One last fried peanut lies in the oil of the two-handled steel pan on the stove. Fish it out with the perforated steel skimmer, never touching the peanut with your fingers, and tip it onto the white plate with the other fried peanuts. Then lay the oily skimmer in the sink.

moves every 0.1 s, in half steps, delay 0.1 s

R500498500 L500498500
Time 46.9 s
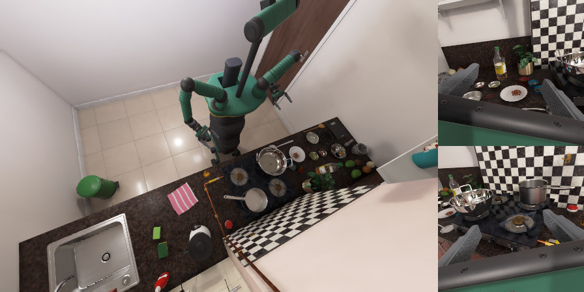C567 R524784373578523442443489419110e473693430 L691781475551507414419536454110e675701535

B501504500
B503513500
B505525499
B507537498
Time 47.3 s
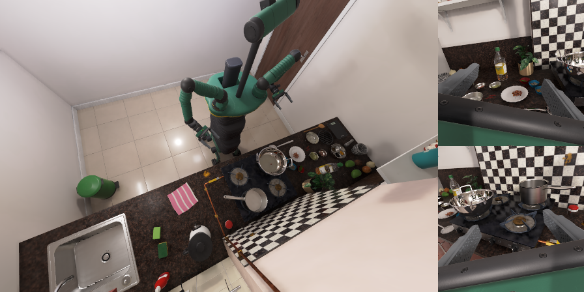C567 R524785373578523442442489419110e475693431 L692780475551507414419536454110e677701535

B509547498
B511554498
B513559498
B513562498
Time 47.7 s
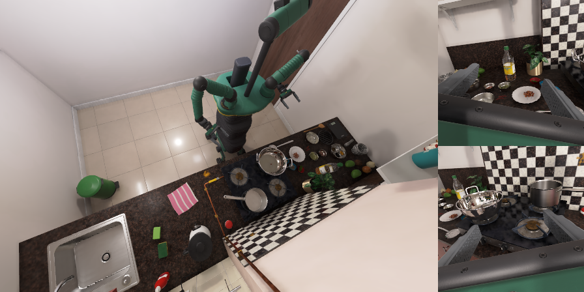C567 R547784379578523441442489419110e494692436 L716781480551507414418536455110e697701539

B512561498
B512557498
B511552498
B509544498
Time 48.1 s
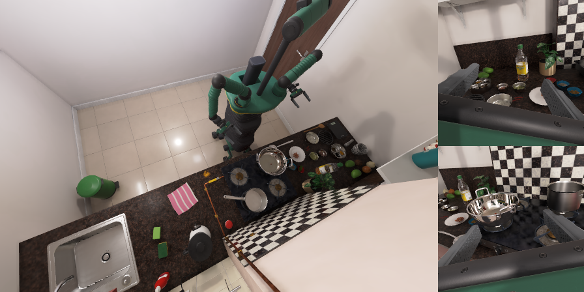C567 R574784385577523441442489420110e520693442 L743782485550507414418536455110e723701544

B507534499
B505522500
B502510500
hold
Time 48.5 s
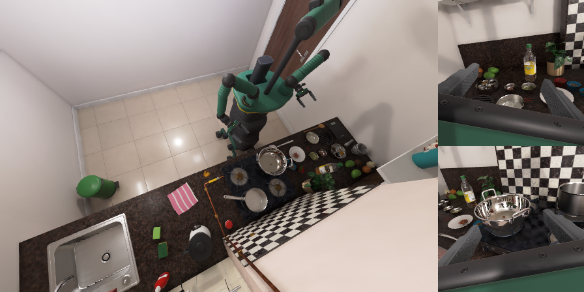C567 R587784388577524440441488420110e535693445 L756782487550507414418535456110e739700547

hold
hold
hold
hold
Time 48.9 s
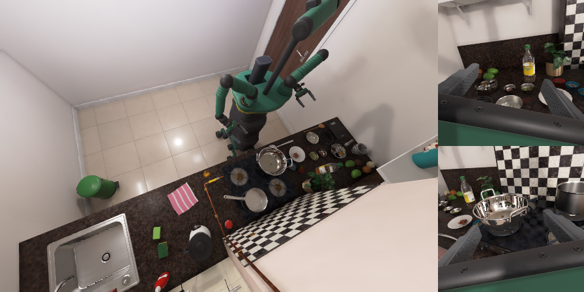C567 R584785387577523440441489420110e535693445 L753781487550507414418536456110e739700547

hold
hold
hold
hold
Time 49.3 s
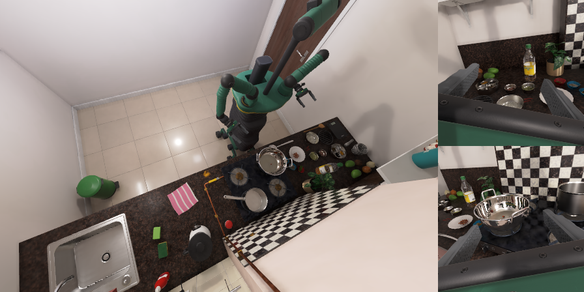C567 R586784388577523440441489420110e536693446 L755781487550507414418536456110e739701547

hold
L499502494503504501500
L499510487504508500460
L497522476507514500460
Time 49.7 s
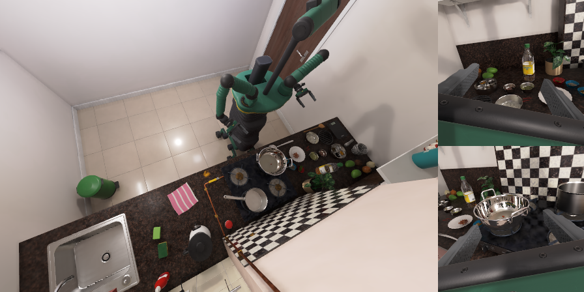C567 R585784388577523440441489420110e535693446 L754782486548508413417536458110e740700546

L497532467511520503460
L496540458514528504471
L495546452516532504500
L493548449518532503500
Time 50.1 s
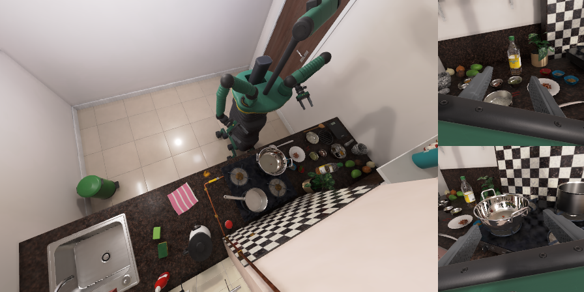C567 R585784388577523440441489420110e535693445 L754789478533516407411537475064e744701541

L493548449520532502500
L492548451520532502500
L492548451518532503500
L492548451518532503500
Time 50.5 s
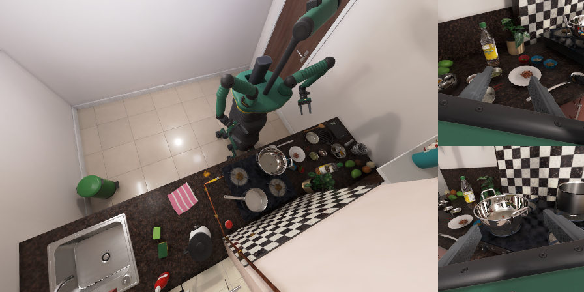C567 R586784388577523441441489420110e535693445 L752799469512527405407537499064e749702529

L493548453518532503500
L494548455518532503500
L492548456518532503500
L492548456520532502500
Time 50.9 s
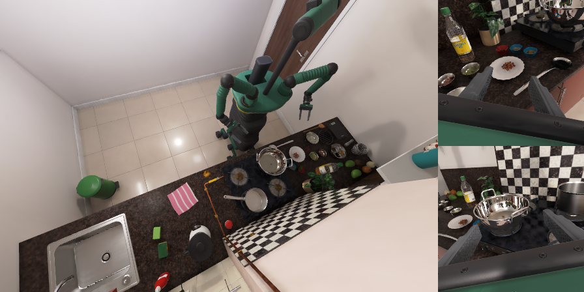C567 R586785388577523441441489420110e535693445 L751811457486540410410533529064e754705516

L492546456520532502500
L494546455518532503500
L495546456518532503500
L493546457518532503500
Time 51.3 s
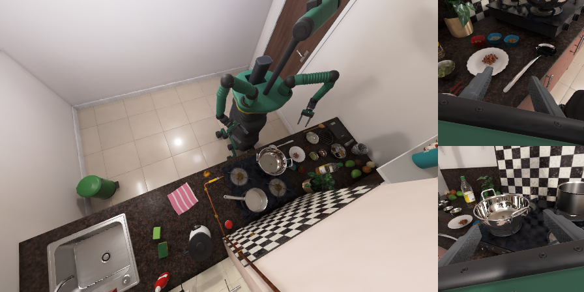C567 R586785388577523440441489420110e535693445 L750820449466550420418526551064e756710501

L494546459519532500500
L494546459519534500500
L494546459518532503500
L495546461518532503500
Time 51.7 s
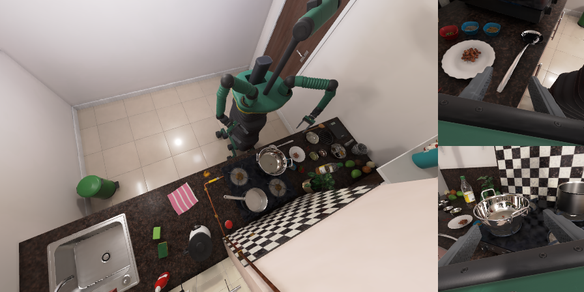C567 R586785388577523440441489420110e535693445 L749832438445559441435515575064e756718485

L496544463517532501500
L497540464514528501500
L497534472512524500500
L498522480509516499500
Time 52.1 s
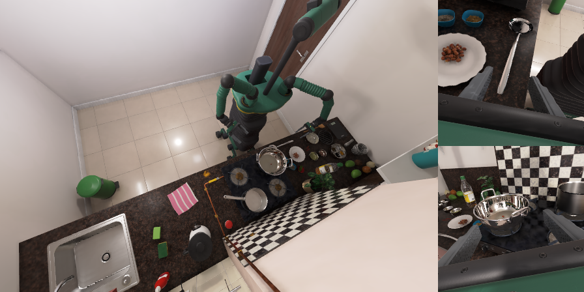C567 R586785387577523441441489420110e535693446 L748842430433563462453503588064e753732472

L498512489504510500500
L498504497502504499500
L498500501
hold
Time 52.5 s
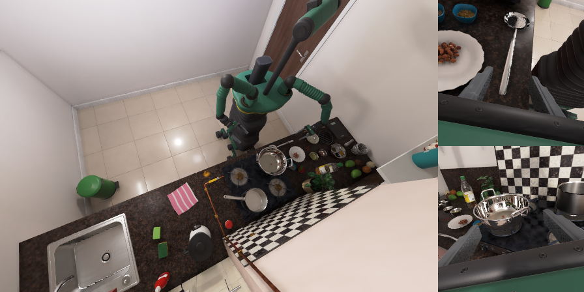C567 R586785387577523441441489420110e535693446 L748844428430565469459500591064e751739467

L501496502500500500500
hold
hold
L498498501
hold
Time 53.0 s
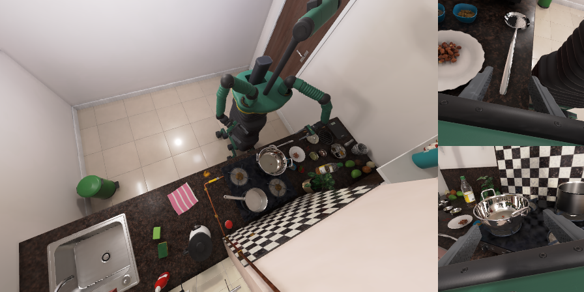C567 R586785387577523441441489420110e535693446 L748844428430565469459500591064e751738467

L499496503
hold
hold
L499496503
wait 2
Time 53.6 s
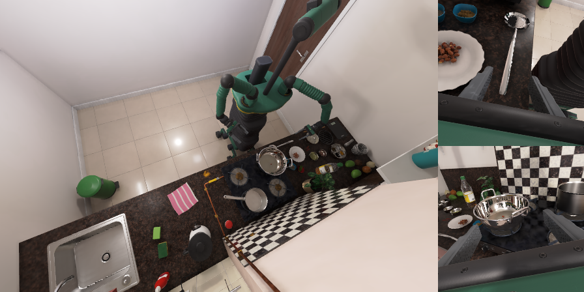C567 R586785387577523441441489420110e535693446 L748844428430565469459500591064e751738467

L489502497500500500472
L476508491
L454516481
L433522470
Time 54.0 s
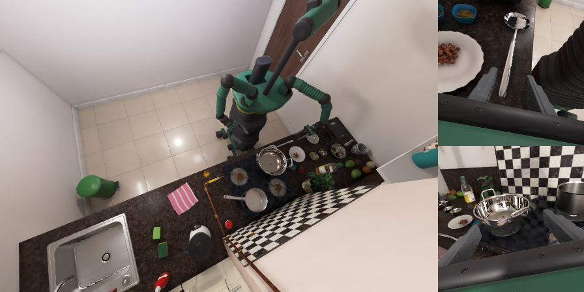C567 R586785388577523441441489420110e535693446 L746845427430565469459500591041e751738466

L416530464
L408534459e471510459
L411534460500502500500
L418534463
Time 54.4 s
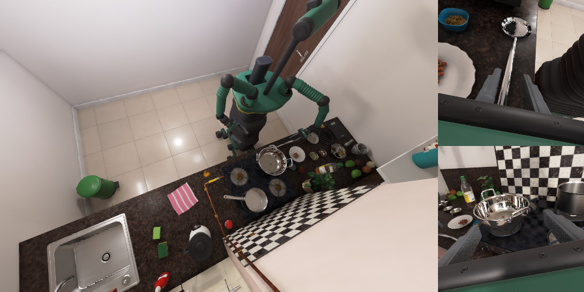C567 R586785388577523440441489420110e535693446 L730852419430564469460500591036e746739460

L435534473
L454532481
L473530490
L485524495
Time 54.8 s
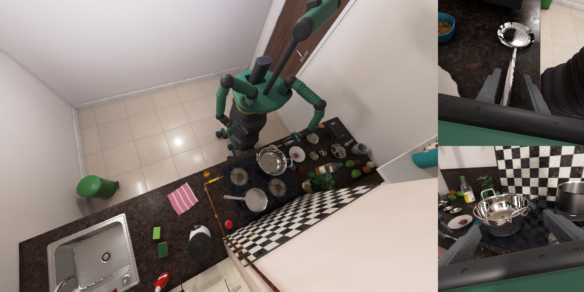C567 R585785387577523441441489420110e535693445 L715860412430564470461499592036e742744454

L493516500
L497508499
L498504501
hold
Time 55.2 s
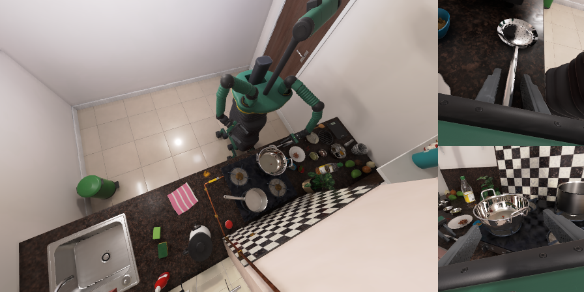C567 R585785387577523441441489420110e535693446 L713864411430564470460500592036e741748454

L499500503500500500464
hold
L499500503500500500500
hold
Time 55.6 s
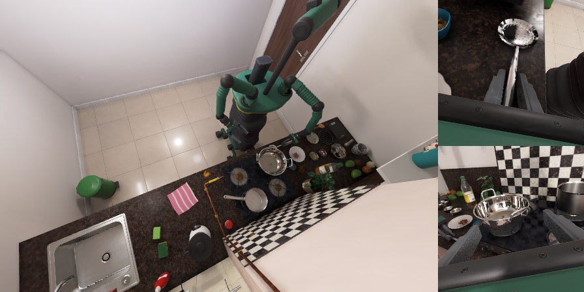C567 R585785387577523441441489420110e535693446 L713864411430564470460500592016e741748454

hold
hold
hold
hold
L499492503
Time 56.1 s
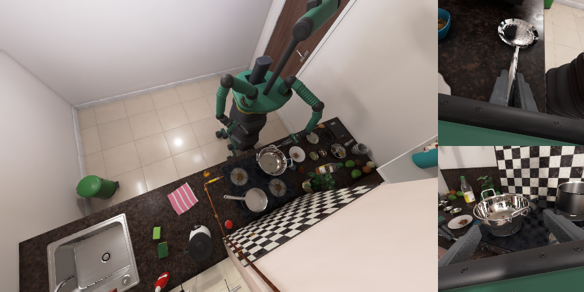C567 R585785387577523441441489420110e535693446 L713864411430564469460500592012e741748454

L499480503
L501456502
L499434503
L499418503
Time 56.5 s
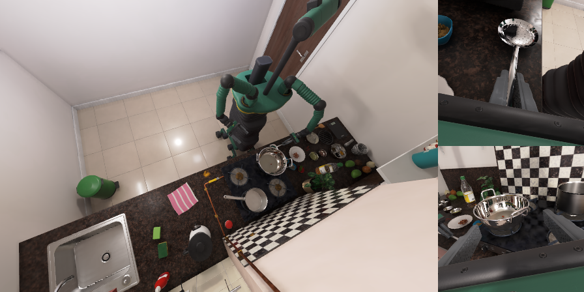C567 R586785387577523441441489420110e535693446 L713858411430565469460500592012e741743454

L499408503
L499400503499500503500
L498396504498498504500
L496394505499496505500e484414516
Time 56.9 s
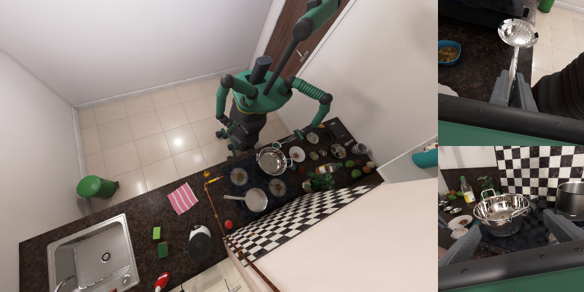C567 R585785387577523441441489420110e535693446 L713839411431565469459500591012e741725455

L495392503499496505500e477416516
L489394493
L482400481498498504500
L472408465499496503500
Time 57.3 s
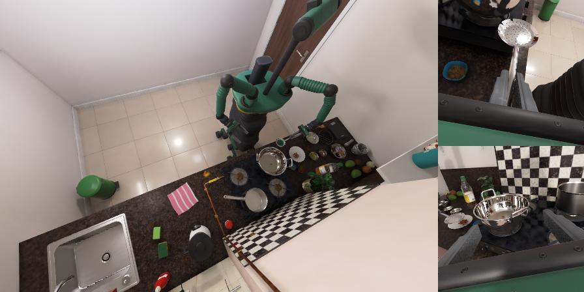C567 R585785388577523441441489420110e535693446 L711817410430563466457501590012e736706459

L464414451499496503500
L458422441
L456434433498496501500
L453450425500494500500
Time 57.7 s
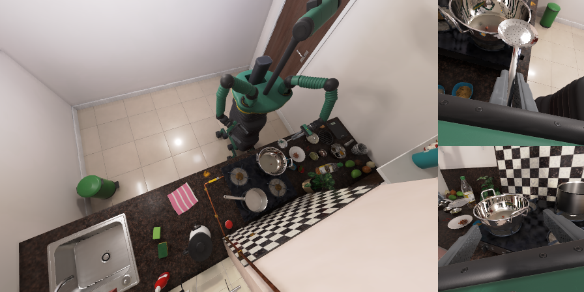C567 R585785387577523440441489420110e535693446 L704800399431563464454500589012e727694460

L450464420500494500500
L447474415500494500500
L447480415499494498500
L451484422499494498500
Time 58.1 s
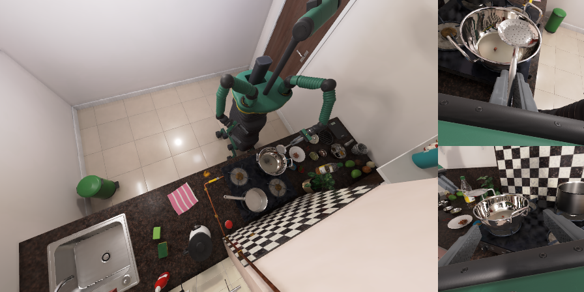C567 R585785387577523440441489420110e535693446 L693794381432563462451500587012e719692456

L459486434499494498500
L472490454
L485492474
L495494491498498501500
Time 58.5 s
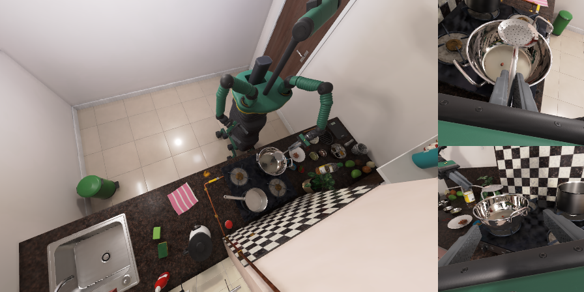C567 R585785387577523441441489420110e535692446 L685792369434564461449500586012e713694450

hold
hold
hold
hold
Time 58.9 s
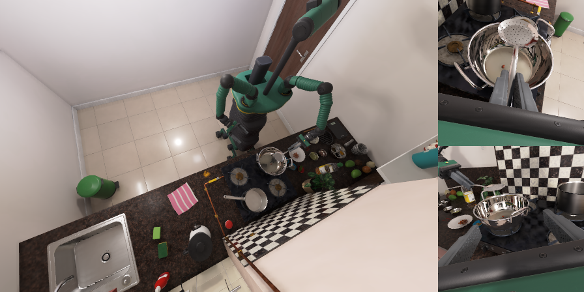C567 R585785387577523441441489420110e535692446 L684791367435564460448500585012e713694450

hold
L504498502
L505498504
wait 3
L504496502501500495500
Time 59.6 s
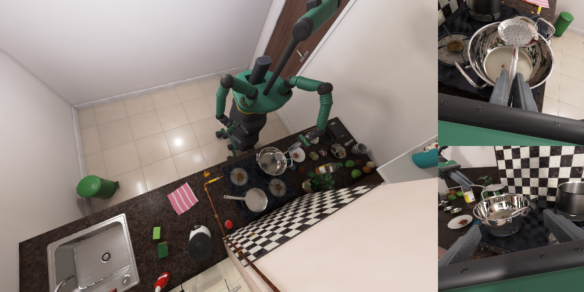C567 R585785387577523441441489420110e535692446 L685792367435564460448500585012e713694450

L507498503505500488500
L509502504509500480500
L513506502511500472500
L513506499513500467500
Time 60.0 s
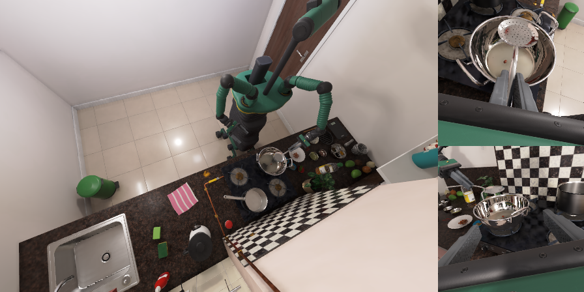C567 R585785387577523441441489420110e535692446 L686792367440571462448501585012e710692450

L513508499514500464500
L511508498514500464500
L508508498514500464500
L507510496514500464500
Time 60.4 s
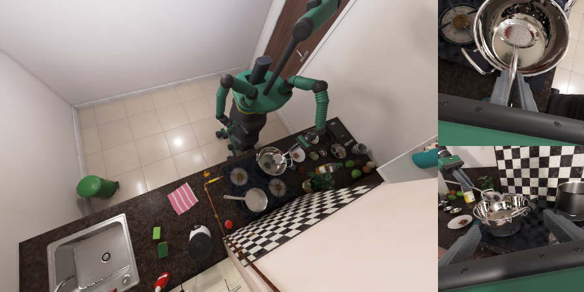C567 R585785387577523440441489420110e535692446 L688795367460587471449505586012e698690448

L504514495514500464500
L502516496511500468500
L502520496510500473500
L503526498508500482500
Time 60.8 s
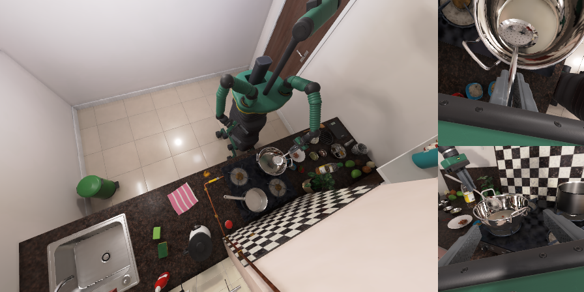C567 R585785387577523440441489420110e535692446 L689798365483596480451509587012e685692445

L503528501504500491500e489524486
L496522498500500496500e498516489
L486512496e495514491
L477504493e496512493
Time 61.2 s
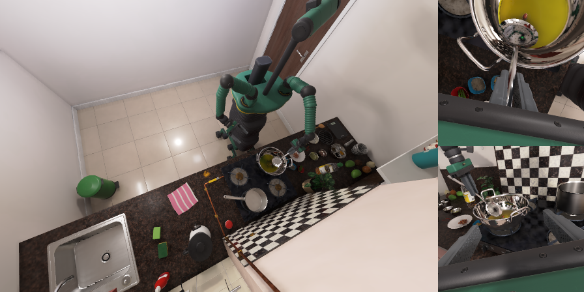C567 R585785387577523441441489420110e535692446 L689804364492598484452510587012e681697442

L473502493498500504500
L473504493497500507500
L473508493496500509500
L474508492495500512500
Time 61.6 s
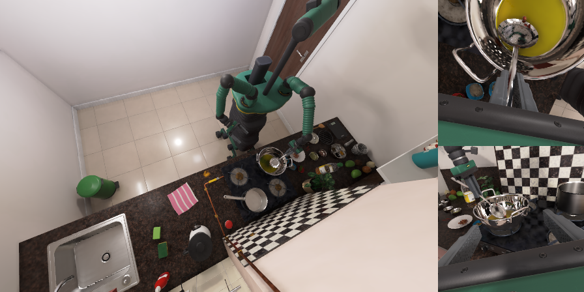C567 R585785387577523441441489420110e536692446 L684805362490598483451510587012e680699441

L479510492494500513500
L480514493493500516500
L482520497492500518500
L485524498492500521500
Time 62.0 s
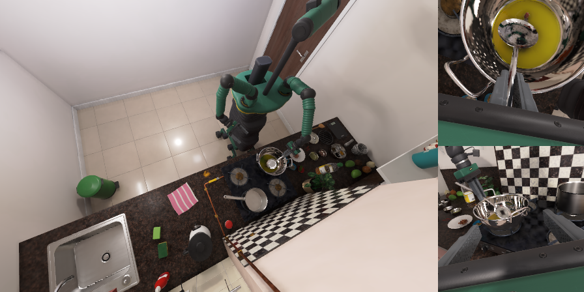C567 R585785387577523441441489420110e536692446 L678808359481596479451509586012e683701439

L485526498493500523500
L482520497496500521500
L480514498499498517500
L478508499501498513500
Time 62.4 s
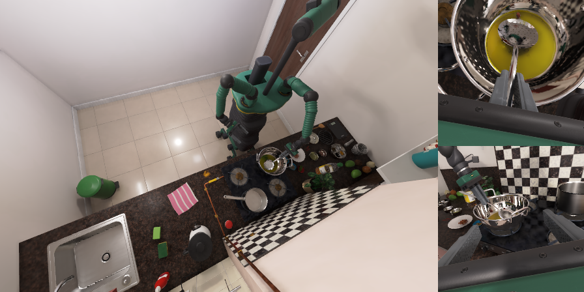C567 R585785387577523441441489420110e536692446 L674814358467591475449505586012e691705438

L479506501504498511500
L483502499503498510500
L485498498501498509500
L486492496498498508500
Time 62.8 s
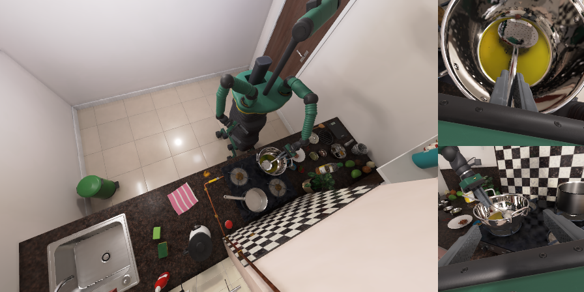C567 R585785387577523441441489420110e536692446 L671816357461589477448499585012e693709436

L489490497496500509500
L491486496493500511500
L491482496492500514500
L492478498489500516500
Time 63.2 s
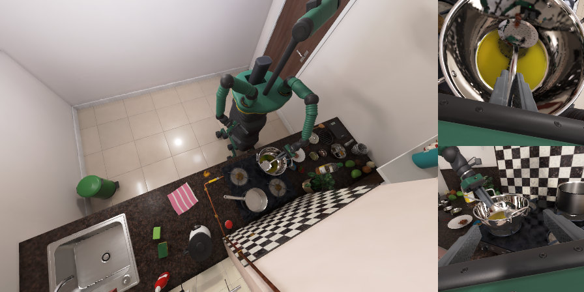C567 R585785387577523441441489420110e536692446 L667815356455585474447498585012e695709436

L496476500487500517500
L504468507486498520500
L510462513488496519500
L514456520487496517500
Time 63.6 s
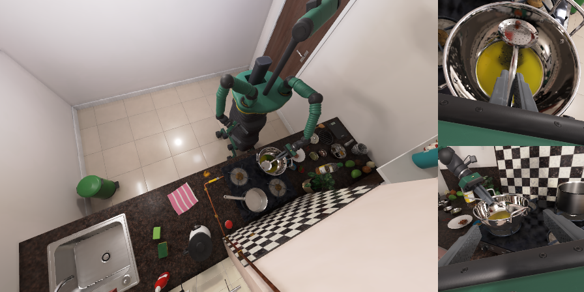C567 R585785387577523441441489420110e536692446 L666811355445577467447499585012e704708439

L517454525487494517500
L517452525489494516500
L515456521490494515500
L512466516493496511500
